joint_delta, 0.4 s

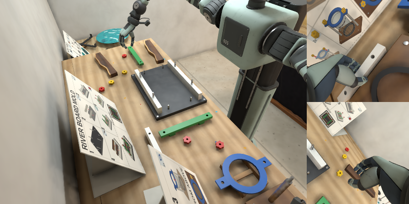R joints 152 71 32 108 51 -1 -63, 499 -381 173, 1 0 -100, 99 12 1, 25, tips 13 20 104, 18 58 105, 3 58 105, -11 58 102. L joints 114 63 19 48 33 -42 -89, 426 635 27, -34 2 -94, -94 7 34, 20, tips 13 -21 105, 18 -54 106, 3 -52 106, -10 -50 102. Torso joints 742. Base. Camera 712 605 681, -23 -69 -69, -92 38 -7

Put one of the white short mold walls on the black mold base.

R500500500500500500500501t500500500i500500500m500499500r500500500 L499500500499500499500481t503470489i499518494m500506496r500505498 B500500500
